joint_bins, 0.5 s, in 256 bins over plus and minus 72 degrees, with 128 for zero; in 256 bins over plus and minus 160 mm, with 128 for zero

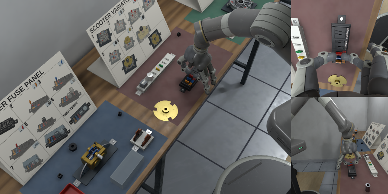R joints -59 42 -45 113 36 45 130, 550 200 45, 8 3 -100, -92 -39 -9, 11, tips 0 -20 159, 30 94 176, 0 14 161, -30 99 175. Torso joints 772. Camera -199 908 1253, 50 -31 -81, -52 -85 0

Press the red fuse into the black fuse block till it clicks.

129 130 130 128 130 126 127 0 128 128 128 128 128 128 128 128 128 128 128 128 128
